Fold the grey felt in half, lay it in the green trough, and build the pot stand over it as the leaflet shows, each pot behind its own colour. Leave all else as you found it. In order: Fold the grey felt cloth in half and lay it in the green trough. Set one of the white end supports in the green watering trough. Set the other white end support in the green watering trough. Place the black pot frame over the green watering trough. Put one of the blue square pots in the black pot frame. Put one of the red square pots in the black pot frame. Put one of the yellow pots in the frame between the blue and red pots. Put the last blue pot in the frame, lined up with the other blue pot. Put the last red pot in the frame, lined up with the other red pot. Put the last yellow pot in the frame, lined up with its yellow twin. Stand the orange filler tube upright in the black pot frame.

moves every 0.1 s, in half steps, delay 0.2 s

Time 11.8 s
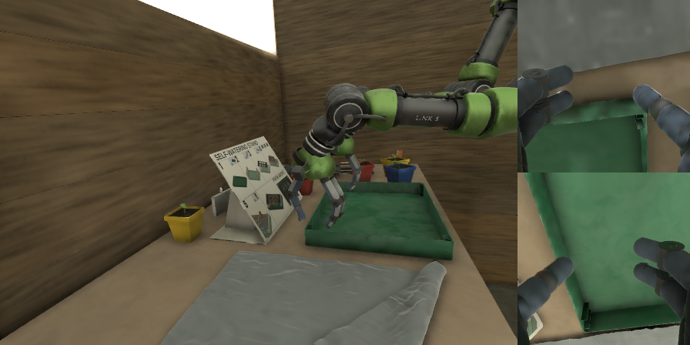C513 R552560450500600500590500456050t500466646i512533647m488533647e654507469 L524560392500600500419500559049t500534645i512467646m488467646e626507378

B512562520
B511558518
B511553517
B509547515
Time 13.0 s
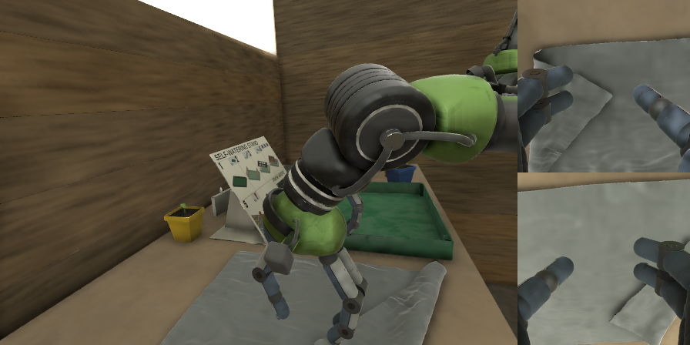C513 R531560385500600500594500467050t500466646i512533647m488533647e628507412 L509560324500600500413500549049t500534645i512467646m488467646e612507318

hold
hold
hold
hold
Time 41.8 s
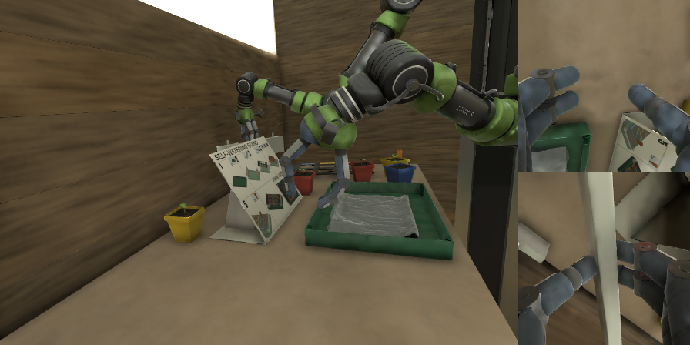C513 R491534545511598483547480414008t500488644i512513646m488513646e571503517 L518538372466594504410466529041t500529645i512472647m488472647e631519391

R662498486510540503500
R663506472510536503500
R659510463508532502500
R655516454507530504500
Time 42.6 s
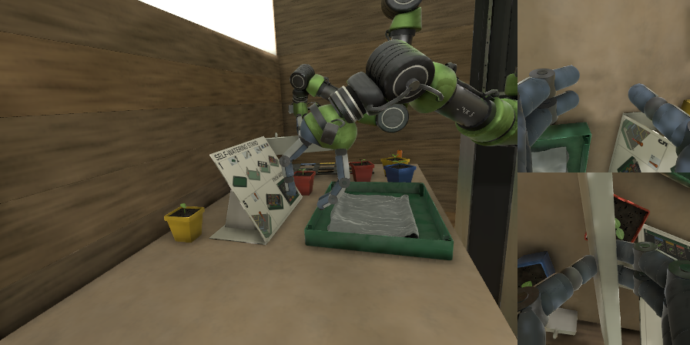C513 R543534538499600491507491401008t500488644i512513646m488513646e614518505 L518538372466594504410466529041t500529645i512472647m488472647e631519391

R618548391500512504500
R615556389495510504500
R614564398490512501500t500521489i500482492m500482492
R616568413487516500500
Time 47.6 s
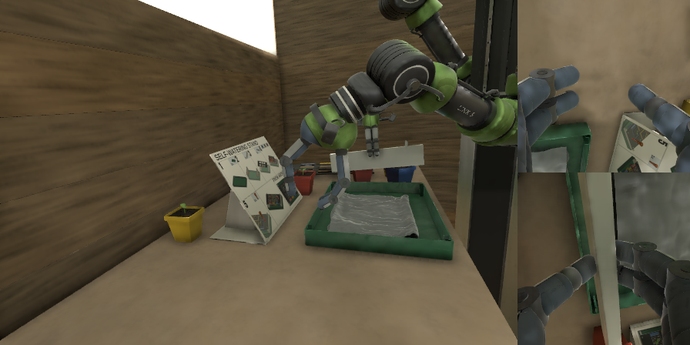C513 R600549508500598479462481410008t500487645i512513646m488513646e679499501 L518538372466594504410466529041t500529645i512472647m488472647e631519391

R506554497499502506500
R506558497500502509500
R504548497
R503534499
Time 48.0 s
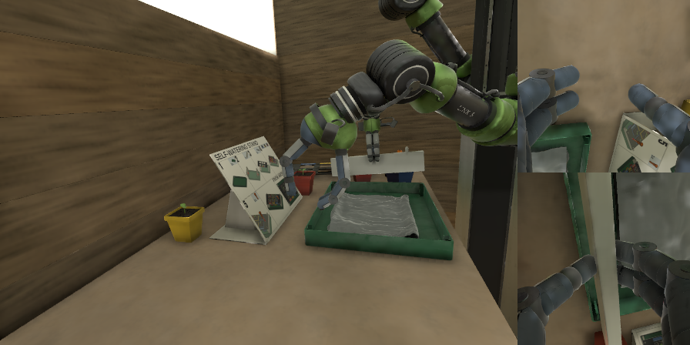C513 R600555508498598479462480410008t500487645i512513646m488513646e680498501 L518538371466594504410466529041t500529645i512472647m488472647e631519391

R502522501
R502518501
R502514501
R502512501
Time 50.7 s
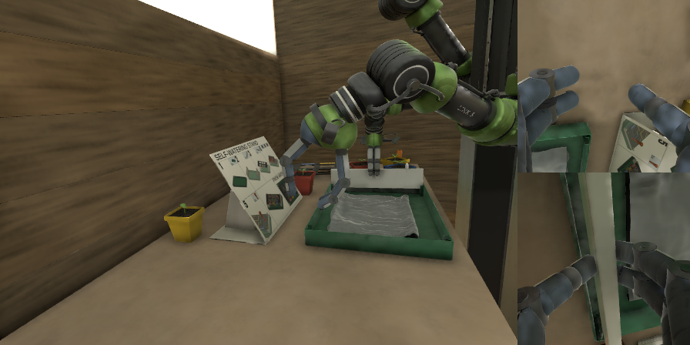C513 R600567508492598481463480410008t500487645i512513646m488513646e683496504 L518538371466594504410466529041t500529645i512472647m488472647e631519391

R500526500
R500528500498500499500
R502526501
R502520501t500521490m500481491
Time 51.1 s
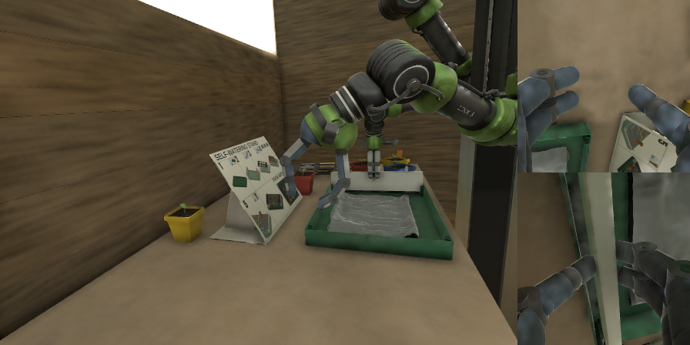C513 R600570508493598481463480410008t500487645i512513646m488513646e682496504 L518538372466594504410466529041t500529645i512472647m488472647e631519391

R502514501
hold
hold
hold
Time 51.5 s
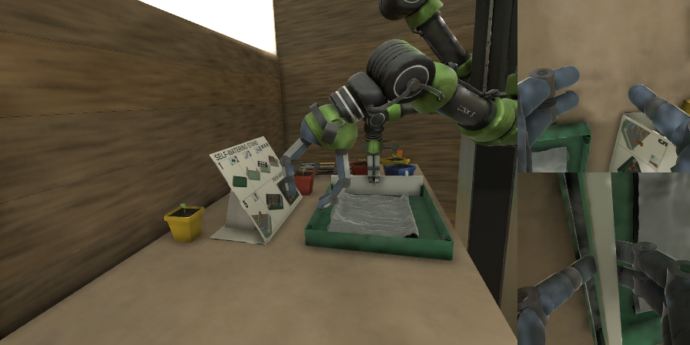C513 R600573508493598480462479410008t500487645i512513646m488513646e682497503 L519538371466594504411466529041t500529645i512472647m488472647e631518391

Rt500516493i500486494m500486494
R500504500t500505498i500495498m500495498
R500502500t500499500i500501500m500501500
R500498500t500498500i500502500m500502500
R502488501t500497500i500503500m500503500
R499474502502500501500t500496500i500504500m500504500
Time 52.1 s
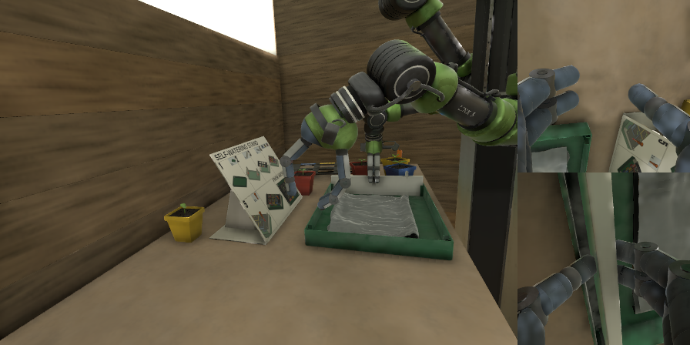C513 R600573508493598481462479410010t500486645i512514646m488514646e682497503 L519538371466594504411466529041t500529645i512472647m488472647e631519391

R496464503504506505500t500489500i500509500m500509500
R493462505507514508500t500491500
R485466510512526516500
R478472515516538520500
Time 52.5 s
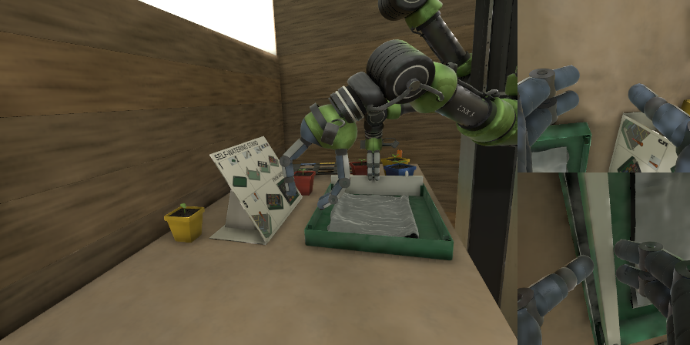C513 R600569508491598482461480410024t500479645i512520646m488520646e683496505 L518538371466594504410466529041t500529645i512472647m488472647e631519391

R469476520518546526500t500499501m500501501
R463476523518552530500
R454476525516556534500
R452476526513558534500
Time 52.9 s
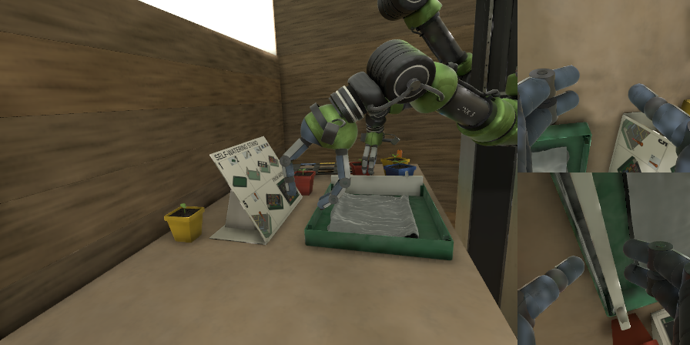C513 R596565510479597492447482417033t500475645i512524646m488524646e683496511 L519538371466594504411466529041t500529645i512472647m488472647e631519391

R447478526510558535500
R444480527508560536500
R440482527506560535500
R437482525503560536500
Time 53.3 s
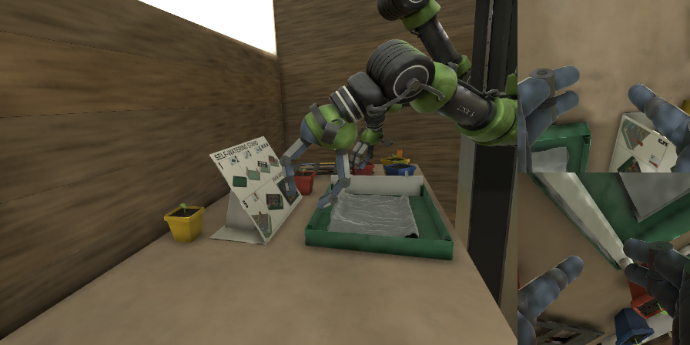C513 R587561515461591510427476437033t500474646i512524646m488525647e681497514 L518538372466594504411466529041t500529645i512472647m488472647e631519391

R433482523500560534500
R431484522497560535500
R429484523494560533500
R429484523489560533500
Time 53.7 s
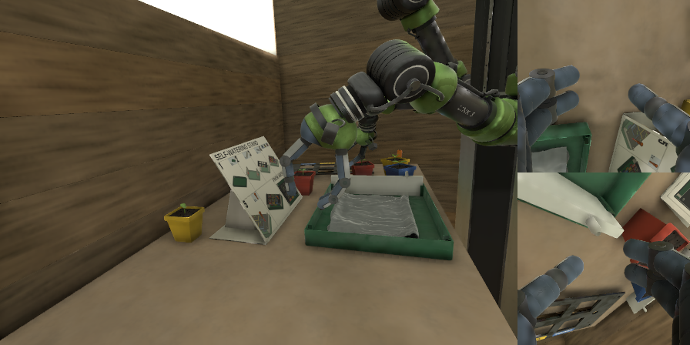C513 R576557520449581529416460464033t500474646i512524646m488525647e674502512 L518538372466594504410466529041t500529645i512472647m488472647e631519391

R427484522485560533500
R427484522481560531500
R428484524477558531500
R428482527473556529500
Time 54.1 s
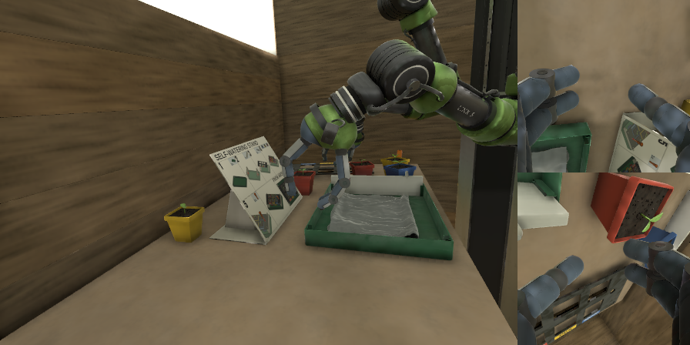C513 R564555524448573543418443498033t500474646i512524646m488525647e664508507 L518538371466594504410466529041t500529645i512472647m488472647e631519391

R429482530470556527500
R431484531466554525500
R433486536463554523500
R435488540460552524500
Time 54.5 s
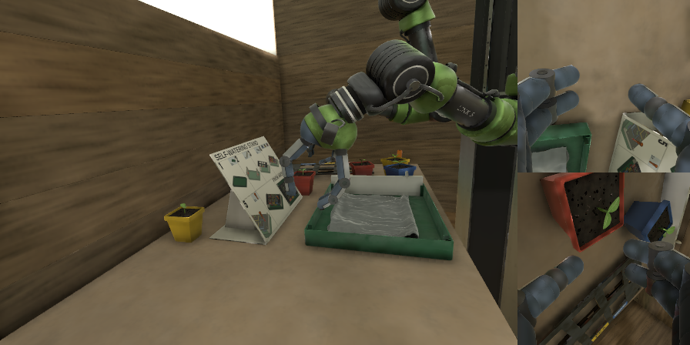C513 R551552528452572550434432533033t500474646i512524646m488525647e651514501 L518538371466594504410466529041t500529645i512472647m488472647e631519391

R437490545456550522500
R440492547455548521500
R442494553452546517500
R444496554450546516500
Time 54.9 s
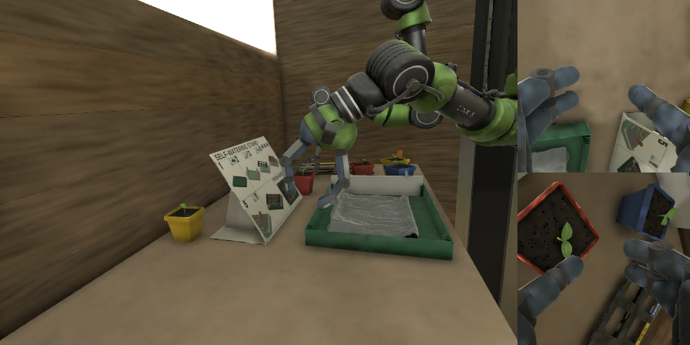C513 R539550534457577547459437566033t500474646i512524646m488525647e637517499 L518538371466594504410466529041t500529645i512472647m488472647e631519391

R444496556449544513500
R446498557448544513500
R448496558449544511500
R448496558450546509500
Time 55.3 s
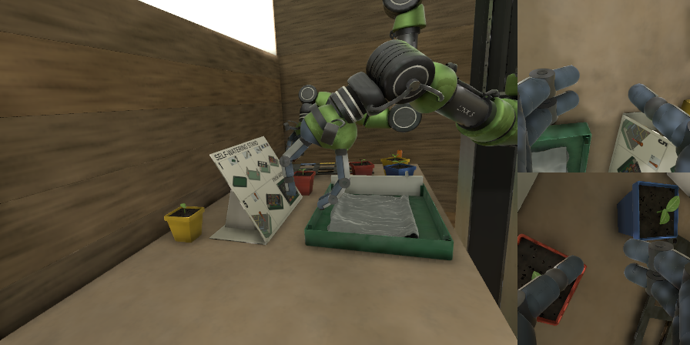C513 R529550543461585534486458589033t500474646i512524646m488525647e622519502 L518538372466594504410466529041t500529645i512472647m488472647e631519391

R450496559450546509500
R450496559449546506500
R450496559449548506500
R451496557451548505500
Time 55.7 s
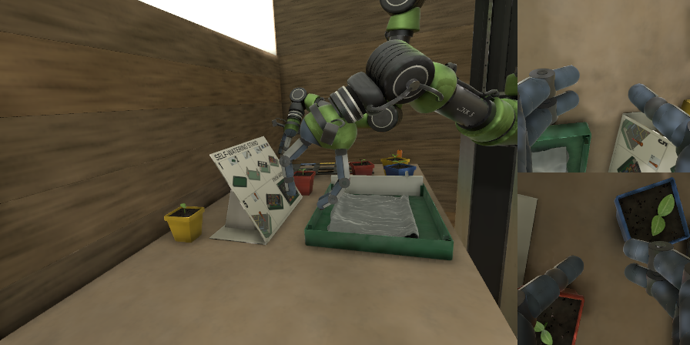C513 R520550552464592517513487598033t500474646i512524646m488525647e610518511 L518538372466594504410466529041t500529645i512472647m488472647e631519391

R452498556451550505500
R452500556454550505500
R454500555455552503500
R454502555457554504500
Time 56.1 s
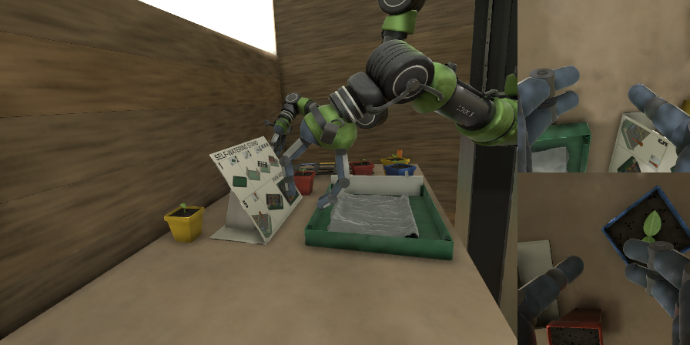C513 R511549562464593500541516590033t500474646i512524646m488525647e601515521 L518538372466594504410466529041t500529645i512472647m488472647e631519391

R457504554460556503500
R458508552460556503500
R462512550462558502500
R464514546465560501500
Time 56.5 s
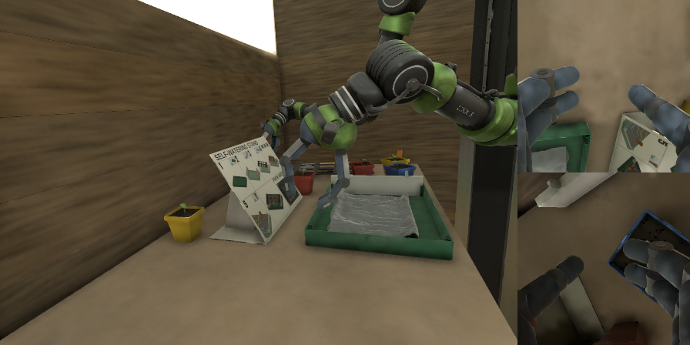C513 R502550571460591487565538565033t500474646i512524646m488525647e596512529 L518538372466594504410466529041t500529645i512472647m488472647e631519391

R465518543468562501500
R468522542470562500500
R473526538473560499500
R477528533476560498500
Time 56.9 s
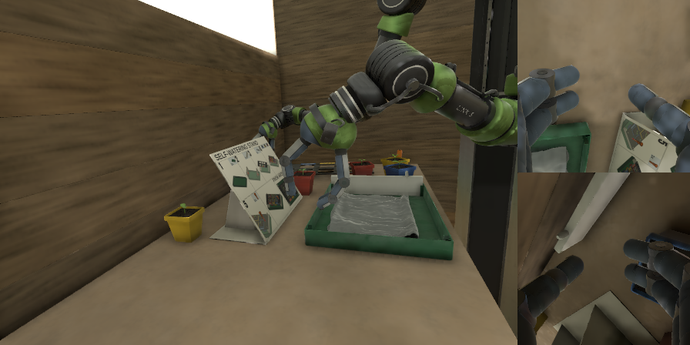C513 R495553580454587482582549529033t500474646i512524646m488525647e594510532 L518538372466594504410466529041t500529645i512472647m488472647e631519391

R483528527480554498500
R487526520486548497500
R492522514490538497500
R494516511492530498500
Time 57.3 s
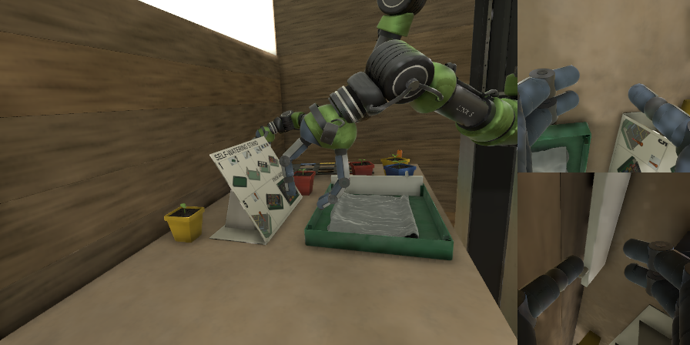C513 R490558586450585485586550491033t500474646i512524646m488525647e594510531 L518538372466594504410466529041t500529645i512472647m488472647e631519391

R497510505496520498500
R498506504498514499500
hold
hold
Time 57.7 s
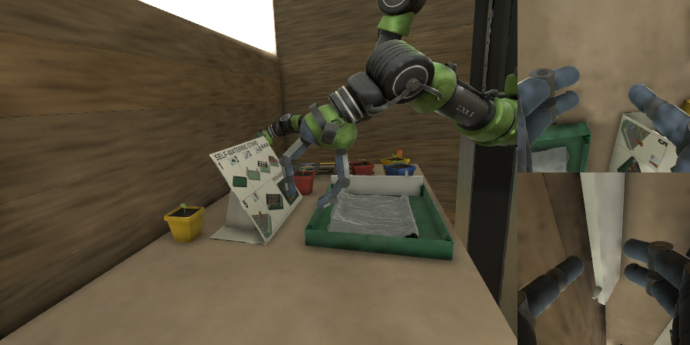C513 R488561589449585491583547471033t500474646i512524646m488525647e594511529 L518538372466594504410466529041t500529645i512472647m488472647e631519391

R503498499500500500500
hold
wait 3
R501496498
hold
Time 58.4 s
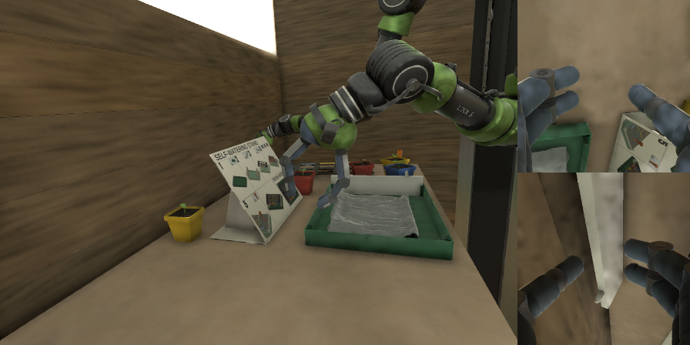C513 R488562589449585491583547469033t500474646i512524646m488525647e594511529 L518538372466594504410466529041t500529645i512472647m488472647e631519391

hold
R504496497
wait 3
R496502500t500503499m500498499
R489510503t500507498i500496500m500495499
R477520508t500503499i500499500m500498499
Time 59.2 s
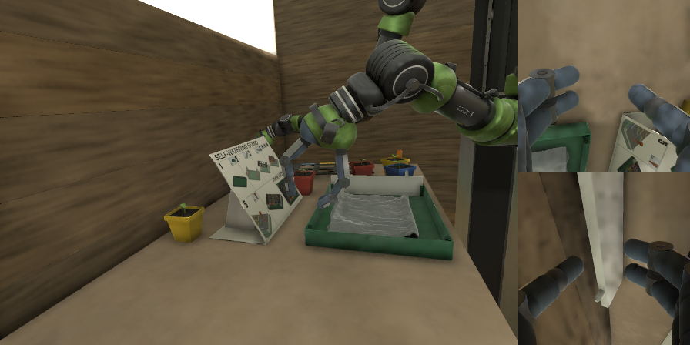C513 R488561589449585491583547469033t500474646i512524646m488525647e594511529 L518538372466594504410466529041t500529645i512472647m488472647e631519391

R471532512500502500500t500506498i500495499m500495499
R471540512t500498501i500500501m500501500
R476548510m500501501
R485546506i500501501
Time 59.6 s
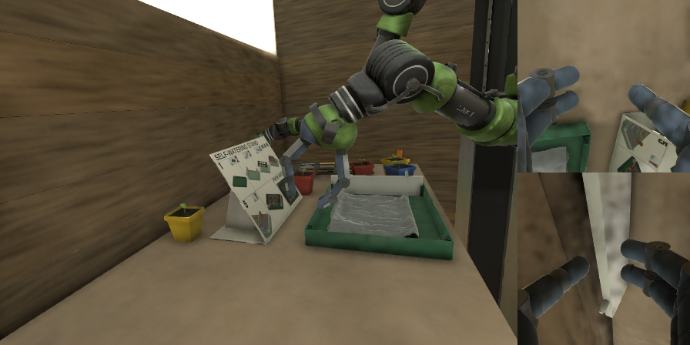C513 R484567591449585491583547469023t500480644i512521646m488520646e589508533 L518538372466594504410466529041t500529645i512472647m488472647e631519391

R495540502
R500528500t500499500
R503518499
hold
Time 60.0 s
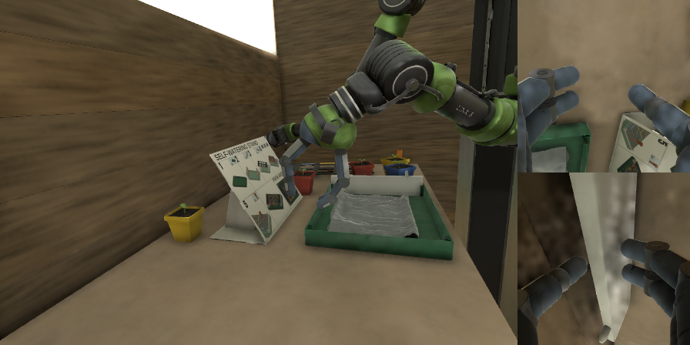C513 R481574591449585491583546469028t500477645i512522647m488522647e585505536 L518538372466594504410466529041t500529645i512472647m488472647e631519391

hold
hold
R504498497t500504500i500495500m500495500
Rt500505500i500494500
R505498496i500494500m500494500
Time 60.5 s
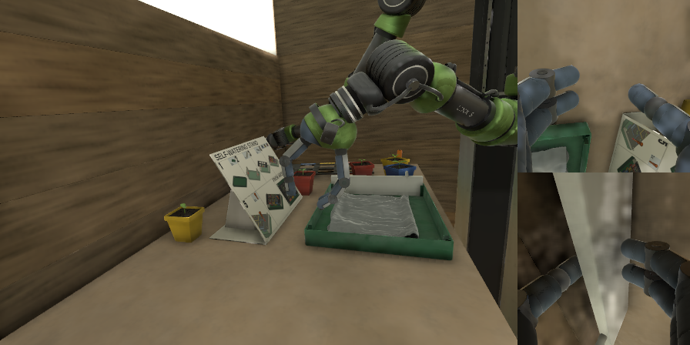C513 R481576592449585492583547468029t500477645i512522647m488522647e584504537 L518538372466594504410466529041t500529645i512472647m488472647e631519391

Rt500505500i500494500m500494500
R504496497t500505500i500494500m500494500
R505496498t500499500i500499500m500494500
Rt500504499i500495498m500497499
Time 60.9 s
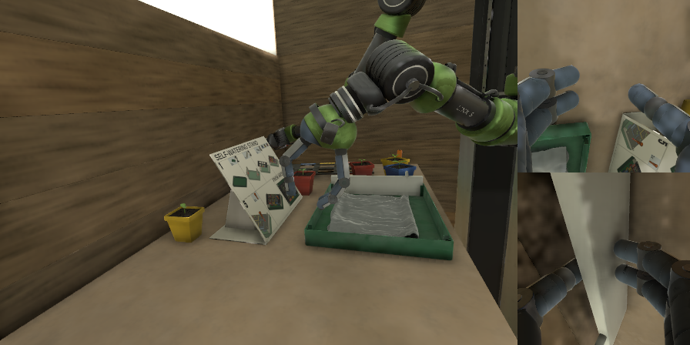C513 R482576591449585492583547468017t500482646i512516647m488516647e585505536 L518538372466594504410466529041t500529645i512472647m488472647e631519391

Rt500513494i500488495m500491496
R504496497t500523489i500482492m500486493
R504494497t500523488i500480491m500483492
R504492497t500519491i500480491m500482491
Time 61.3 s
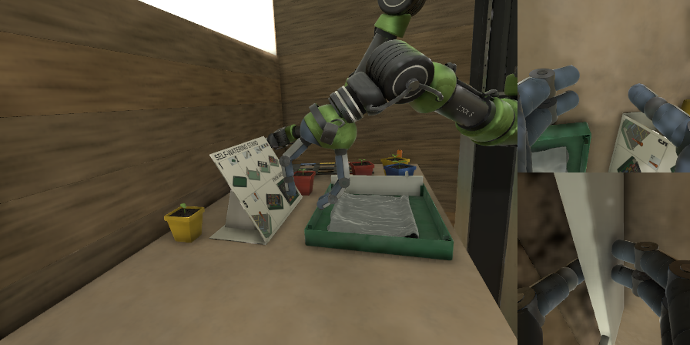C513 R482576591449585492583546469010t500486644i512514647m488513647e585505536 L518538372466594504410466529041t500529645i512472647m488472647e631519391

R504488497i500479491m500481491
R505476496t500517493
R508460493499498502500
R510442485497496501500
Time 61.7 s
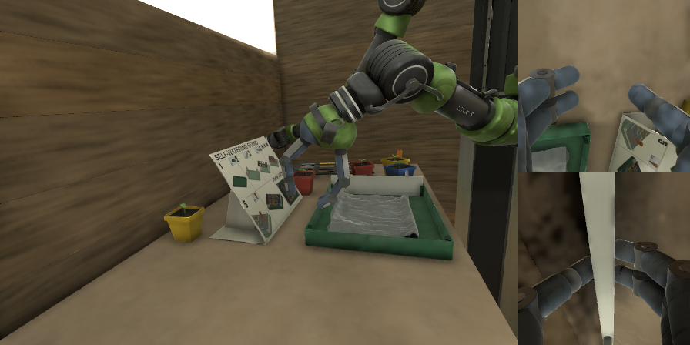C513 R482574591449585492583547468008t500488643i512514647m488513647e586506535 L518538372466594504410466529041t500529645i512472647m488472647e631519391

R511424479495494502500
R512404466491492500500
R515388456488490500500
R519374444487488500500
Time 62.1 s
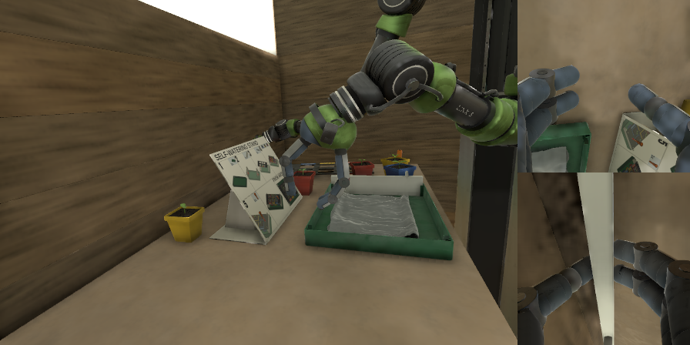C513 R484563588449585488583546470008t500488643i512514647m488513647e590509532 L518538372466594504410466529041t500529645i512472647m488472647e631519391

R521364436486486501500
R526360427486486501500
R530360420487484502500
R535366414487482502500t500516493i500479490m500480490
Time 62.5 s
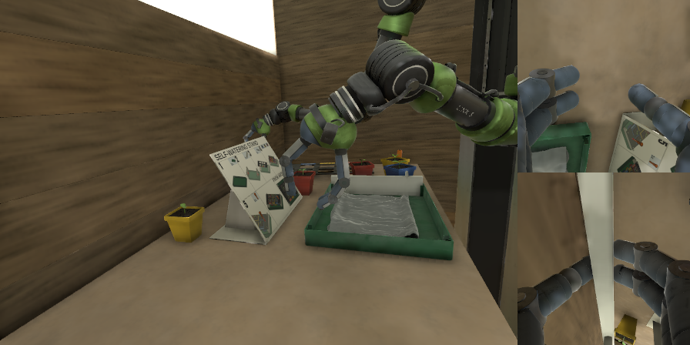C513 R486544579450584479585544472008t500488643i512514647m488513647e593511529 L518538372466594504410466529041t500529645i512472647m488472647e631519391

R541370408489480503500
R548382399490476501500
R556394389493474501500
R563414380496472500500
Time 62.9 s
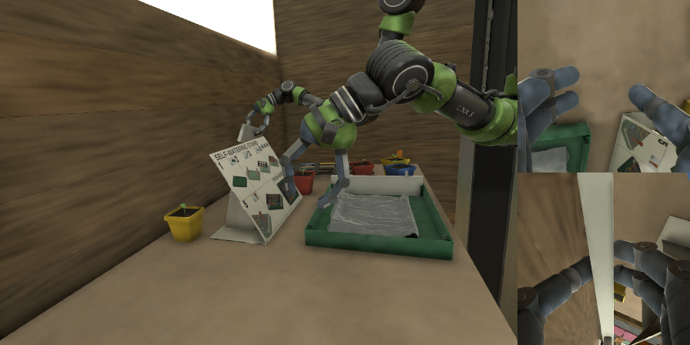C513 R492521565451581469587544477008t500488643i512514647m488513647e596512525 L518538372466594504410466529041t500529645i512472647m488472647e631519391

R571434373498470499500
R577456367501468498500
R580474361504466497500
R581492360505466498500
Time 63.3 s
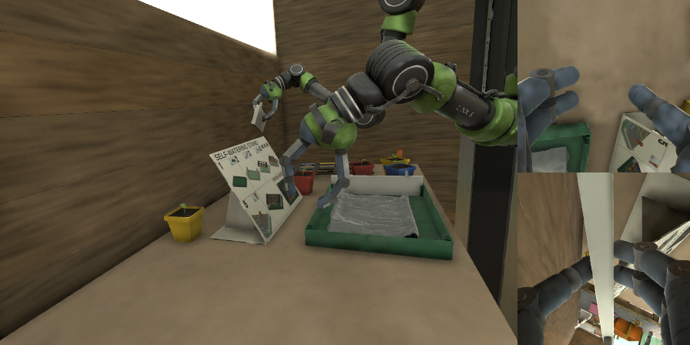C513 R503507545457581460590543490008t500488643i512514647m488513646e600515520 L518538372466594504410466529041t500529645i512472647m488472647e631519391

R579506359506466497500
R577518358506466497500
R576526357505466496500t500515494i500478489
R573534358505466496500
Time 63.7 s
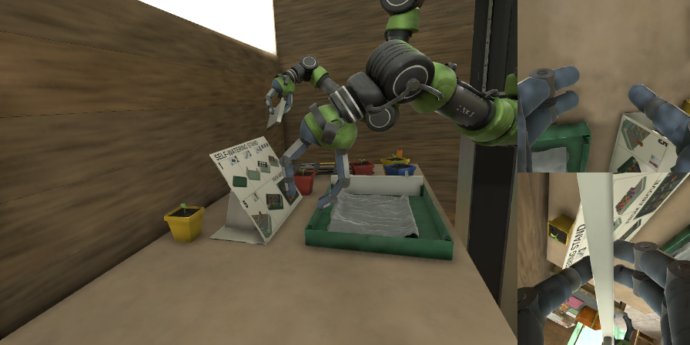C513 R517506521466583456591541509008t500488643i512514647m488513646e609518511 L518538372466594504410466529041t500529645i512472647m488472647e631519391

R568538357505466496500
R564544357505464496500
R561546358505464496500
R559550359505464496500
